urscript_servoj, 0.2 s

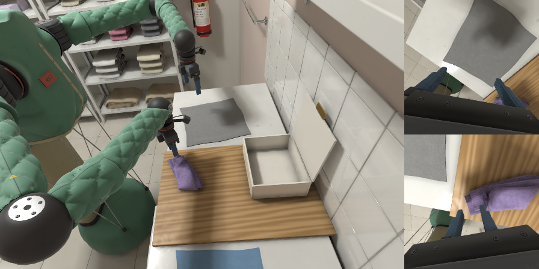R joints 85 53 -104 127 -106 80 51, 590 -200 62, 3 -4 -100, 44 -90 5, 37. L joints 90 38 -94 114 -92 87 -78, 689 76 185, 0 0 -100, 45 -89 0, 110. Torso joints 740. Camera 767 -846 750, -5 72 -69, 99 -4 -12
servoj([1.4906, 0.9260, -1.8169, 2.2236, -1.8505, 1.3881, 0.8852]) # right
rq_move(169) # right
servoj([1.5770, 0.6707, -1.6341, 1.9901, -1.6045, 1.5144, -1.3543]) # left
rq_move(0) # left
set_torso([0.740])

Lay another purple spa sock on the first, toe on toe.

servoj([1.4719, 0.9236, -1.8255, 2.2117, -1.8719, 1.3721, 0.8560]) # right
